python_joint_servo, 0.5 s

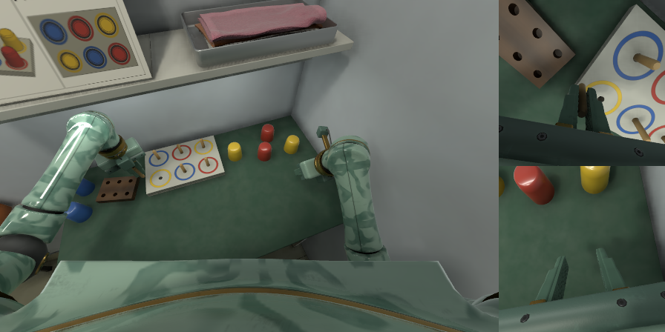R joints 7 6 -10 123 53 -124 37, 420 -180 101, 39 15 -91, 35 -94 0, 40. L joints 21 40 -13 99 91 -132 104, 425 375 79, 0 0 -100, 64 -77 0, 11. Torso joints 383. Base. Head 0 58. Camera 120 0 605, 53 0 -85, 0 -100 0
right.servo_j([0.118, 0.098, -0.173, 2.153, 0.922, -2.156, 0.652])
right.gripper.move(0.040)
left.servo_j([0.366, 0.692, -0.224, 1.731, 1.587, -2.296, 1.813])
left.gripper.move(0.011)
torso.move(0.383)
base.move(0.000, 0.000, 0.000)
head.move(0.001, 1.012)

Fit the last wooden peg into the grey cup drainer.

right.servo_j([0.118, 0.097, -0.173, 2.154, 0.924, -2.159, 0.653])
left.servo_j([0.408, 0.622, -0.329, 1.764, 1.566, -2.326, 1.936])
left.gripper.move(0.000)
